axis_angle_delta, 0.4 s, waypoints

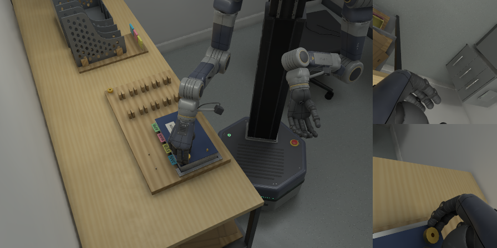R 524 -297 842, 0 0 -100, 99 -14 0, 30, tips 15 24 124, 24 69 125, 7 69 125, -10 40 64, -21 39 59. L 460 103 979, 94 34 2, -4 6 100, 30, tips 15 -24 124, 21 -69 126, 4 -69 125, -13 -70 122, -28 -72 109. Base. Camera 1238 -129 1843, -64 -15 -75, -18 98 -3

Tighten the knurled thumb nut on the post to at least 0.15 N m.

right position: 0.2 -0.2 0.1; rotation: 0.00 0.00 1.00 49.2; thumb: 0.0 0.0 0.0; index: 0.0 0.0 0.0; middle: 0.0 0.0 0.0; ring: 0.0 0.0 0.2; little: 0.0 0.0 0.1
left position: 0.0 0.0 0.0; gripper: 3.0; thumb: 0.0 0.0 0.0; index: 0.0 0.0 0.0; middle: 0.0 0.0 0.0; ring: 0.0 0.0 0.0; little: 0.0 0.0 0.0
base: 0.0 0.0 0.0
